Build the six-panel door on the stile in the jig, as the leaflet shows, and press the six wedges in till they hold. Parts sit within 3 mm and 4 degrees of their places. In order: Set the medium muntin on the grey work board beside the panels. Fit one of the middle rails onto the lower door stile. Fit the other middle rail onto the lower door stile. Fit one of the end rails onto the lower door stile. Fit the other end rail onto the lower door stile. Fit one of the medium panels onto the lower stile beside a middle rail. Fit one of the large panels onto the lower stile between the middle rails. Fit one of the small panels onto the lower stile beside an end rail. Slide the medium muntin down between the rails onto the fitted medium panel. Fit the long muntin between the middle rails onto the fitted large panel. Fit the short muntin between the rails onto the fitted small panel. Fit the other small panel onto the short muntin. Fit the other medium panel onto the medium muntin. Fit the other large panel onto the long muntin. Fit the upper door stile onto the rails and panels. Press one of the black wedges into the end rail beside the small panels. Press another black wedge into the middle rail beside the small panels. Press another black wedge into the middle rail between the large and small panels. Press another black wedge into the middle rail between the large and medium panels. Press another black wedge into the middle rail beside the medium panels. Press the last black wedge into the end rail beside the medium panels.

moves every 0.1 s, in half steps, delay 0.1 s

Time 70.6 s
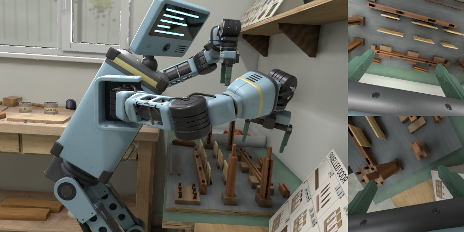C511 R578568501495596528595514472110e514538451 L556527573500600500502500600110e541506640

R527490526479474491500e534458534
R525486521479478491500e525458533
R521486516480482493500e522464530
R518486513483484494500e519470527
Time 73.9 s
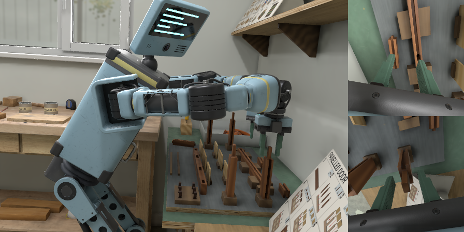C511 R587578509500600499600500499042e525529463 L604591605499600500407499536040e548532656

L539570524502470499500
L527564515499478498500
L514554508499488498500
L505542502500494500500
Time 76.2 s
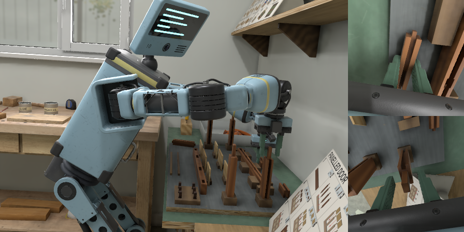C511 R587578509500600499600500499042e525529463 L613618611500600501401500512021e549548650

L473438478500498500500
L453450460500496500500
L435472446500494500500
L425484437500494500500
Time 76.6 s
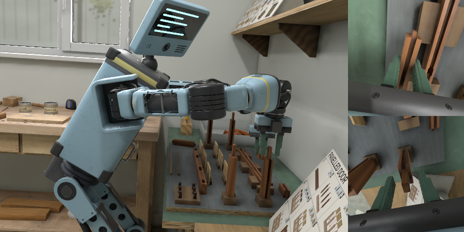C511 R587578509500600499600500499042e525529463 L607607606500600501401500510021e548541654

L422488435501494502500e499480498
L421492432499496503500e500480489
L421494433498496501500
L422504435500494500500
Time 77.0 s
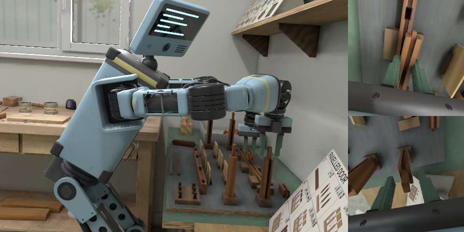C511 R587578509500600499600500499042e525529463 L590604592500600501400500506021e548536655

L428518440500494500500
L444542453501496502500
L465562468
L481560484498498501500
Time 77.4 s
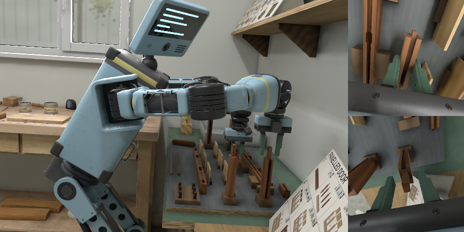C511 R587578509500600499600500499042e525529463 L575608579500600501400500502021e549537649

L493542494
L500522500
hold
L500500500
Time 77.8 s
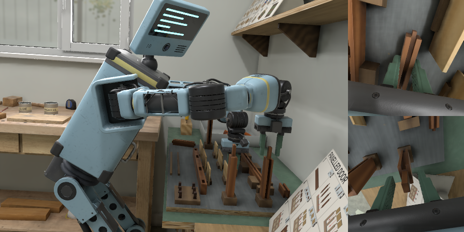C511 R587578509500600499600500499042e525529463 L572618577500600501400500501021e549543647

hold
L500500500
L500506500
L497512499
L497510499
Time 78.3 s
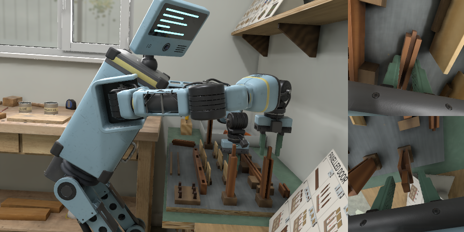C511 R587578509500600499600500499042e525529463 L572619577500600501400500501021e549543647

hold
hold
R500514500 L502500499500500500514
R500528500
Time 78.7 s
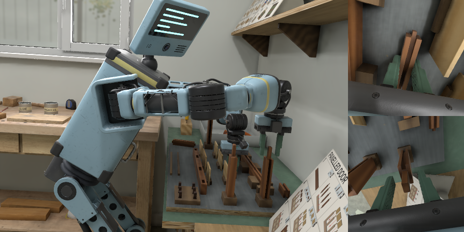C511 R587578509501600499600499499042e525529463 L572620577500600501400500501022e549544647

R500536500 L500500500
R500536500
R500534500
R500528500501498502460 L500496500
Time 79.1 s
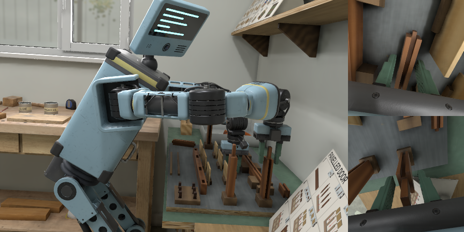C511 R587586509500600499600500499042e526532462 L572620577500600501400500501035e549544647

R500518500e500502500 L500482500
R500508500500500500500 L501466502500500500506
L502450512
L504444526
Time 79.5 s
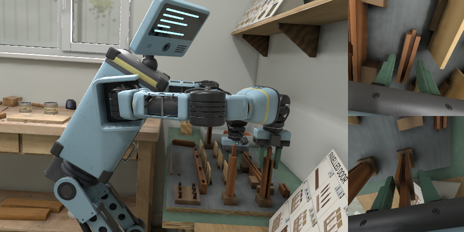C511 R587589509500600499600500500042e526534462 L572615577500600501400500501041e549542648

L508446550
L511454575e488466569
L514458587
R501496502 L515458591
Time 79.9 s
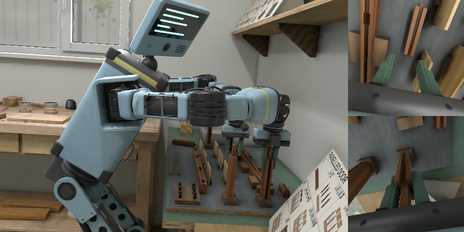C511 R587589509500600499600500500022e526534462 L574603590500600500400500501041e547534658

R500482500 L515458591
R500462500 L513460591
R500448504 L513458591
R501444515 L515458591e468480561
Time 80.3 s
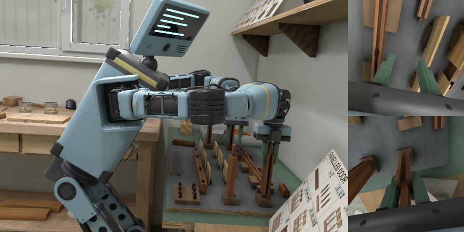C511 R587584509500600500600500500022e526532462 L578594610500600500400500501041e542530675

R504458539 L515460591e462480557
R508474566 L513460591e463484555
R511488586 L514460593e463488550
R512490600e540486566 L516458592
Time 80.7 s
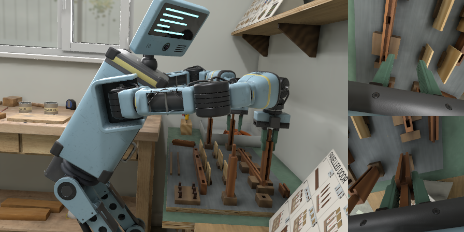C511 R589576520500600499600500500022e529528468 L581585630500600500400500501041e534526689

R512490605e538484571 L515458591
R512492605e539490579 L514460589
R512496605e536498583 L514460589
R514494604e531496589 L515458591
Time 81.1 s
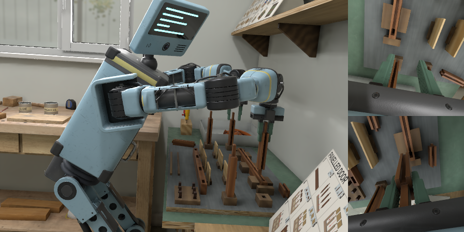C511 R591574543500600499600500500022e538525484 L584575650500600500400500501041e526524698

R514492604e526496593 L514460589
R511492603e518492594 L512464583
R511498590 L510478567
R509508574 L508500548
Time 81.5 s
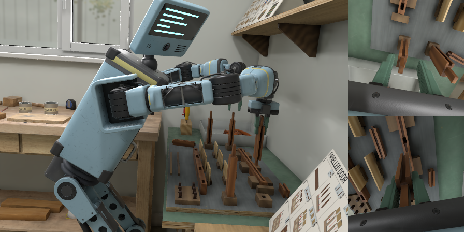C511 R594573565500600499600500500022e544524504 L587567669500600500400500501041e520523704

R507520547 L505528526
R504528522 L502552512
R502520506 L499554503
L500540500
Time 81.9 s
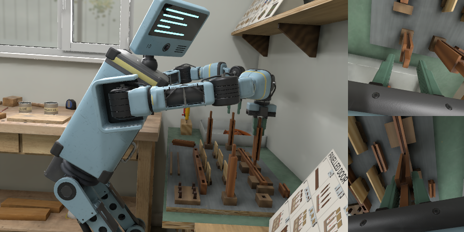C511 R595577574500600499600500500022e546527515 L588575674499600500400499501041e519526706

L500522500
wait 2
R500500500
hold
R500504500
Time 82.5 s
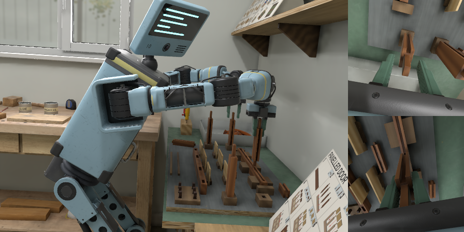C511 R595578574500600499600500500022e546527515 L588579674499600500400499501041e518528707

R500510500
R500514500
R500514500
R500520500
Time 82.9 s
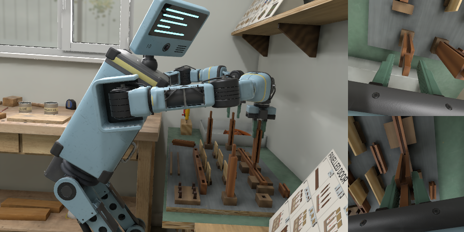C511 R595580574500600499600500500022e546528515 L588579674499600500400499501041e518528707

R500524500
R500526500
R499524498
R499516498
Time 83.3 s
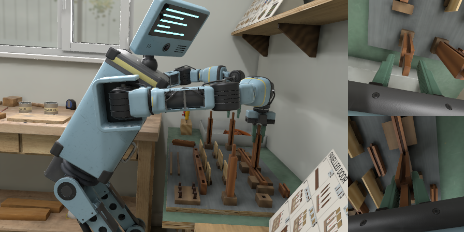C511 R595585574500600499600500500022e546531515 L588579674500600500400500501041e518528707

R500504500
hold
hold
R500502500500500500518 L500514500
L499528498
